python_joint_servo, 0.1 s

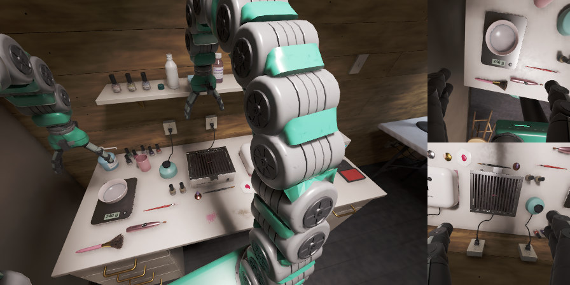R joints 0 6 0 15 0 34 -90, 559 -214 1161, 0 0 -100, 0 100 0, 126, tips 0 -75 146, 12 74 147, -12 74 147. L joints 2 4 -2 22 -1 26 86, 533 239 1071, 1 9 -100, -6 -99 -9, 126, tips 0 75 145, 12 -74 147, -12 -74 147. Camera 27 -32 1498, 69 -28 -67, -38 -92 0
right.servo_j([0.001, 0.103, 0.000, 0.269, 0.001, 0.586, -1.571])
right.gripper.move(0.126)
right.move_thumb(0.000, -0.075, 0.146)
right.move_index(0.012, 0.074, 0.147)
right.move_middle(-0.012, 0.074, 0.147)
left.servo_j([0.034, 0.073, -0.036, 0.381, -0.018, 0.462, 1.493])
left.gripper.move(0.126)
left.move_thumb(0.000, 0.075, 0.145)
left.move_index(0.012, -0.074, 0.147)
left.move_middle(-0.012, -0.074, 0.147)

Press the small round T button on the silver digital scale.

left.servo_j([0.038, 0.066, -0.058, 0.436, -0.032, 0.393, 1.470])
